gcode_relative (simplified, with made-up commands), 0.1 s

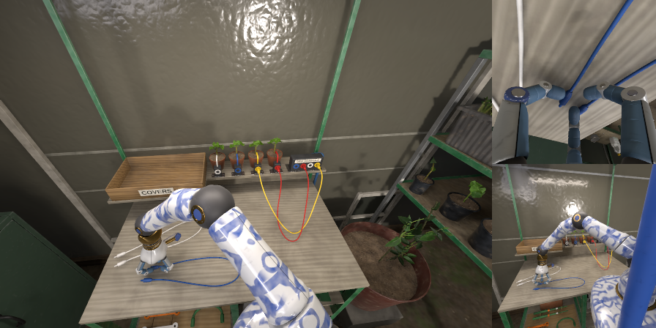R 395 450 17, -10 12 -99, -99 -9 9, 30, tips 0 -23 132, 20 12 132, -20 12 132. Base. Camera 26 142 795, 78 -8 -62, -10 -99 0

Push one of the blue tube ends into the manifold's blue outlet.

G91 G1 X-0.2 Y-0.1 Z-4.0 A0.0 B0.0 C0.0 S23.4
M100 (thumb) 0.0 1.5 0.0
M100 (index) -1.0 -0.5 0.0
M100 (middle) 1.0 -1.0 0.0
